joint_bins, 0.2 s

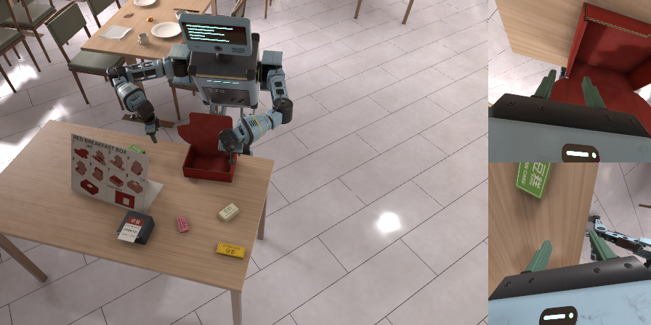R joints 119 71 -93 121 95 -92 -51, 399 -336 102, -14 2 -99, -97 -20 13, 72. L joints 123 18 -93 70 114 -105 -126, 520 103 151, -43 1 -90, -2 -100 0, 50. Torso joints 372. Base. Camera 1657 312 1410, -65 -9 -76, -13 99 0

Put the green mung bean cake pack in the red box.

122 163 128 143 114 137 164 175 128 128 128 129 128 128 128 117 128 128 128 128
